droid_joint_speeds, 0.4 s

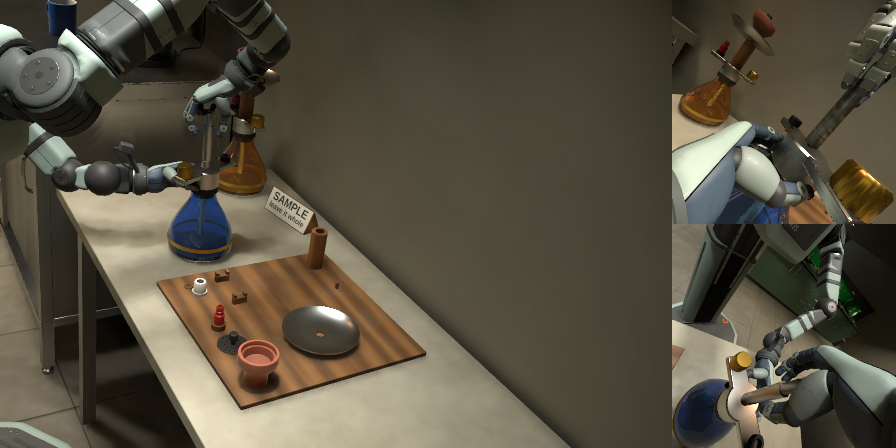R joints 136 22 -5 89 -38 -63 -98, 464 -236 270, 1 0 -100, -37 93 0, 34, tips 13 16 104, 20 63 105, 5 63 105, -8 34 55. L joints 62 -3 53 69 -49 21 -16, 469 -235 155, -1 -100 0, -100 1 -1, 50, tips 13 -7 104, 18 -69 105, 4 -69 105, -10 -67 102. Torso joints 725. Base. Camera -751 -937 834, 84 28 -46, 39 -91 15

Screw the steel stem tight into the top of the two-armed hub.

[-0.38, -0.43, 0.00, -0.61, -0.62, -0.95, -0.90, 0.66, 0.000, 0.002, 0.000, 0.000, -0.003, 0.000, 0.000, -0.003, 0.000, 0.000, 0.000, 0.000, 0.00, 0.00, 0.00, 0.00, 0.00, 0.00, 0.00, 0.56, 0.000, 0.000, 0.000, 0.000, 0.000, 0.000, 0.000, 0.000, 0.000, 0.000, 0.000, 0.000, 0.000, 0.000, 0.000, 0.000]
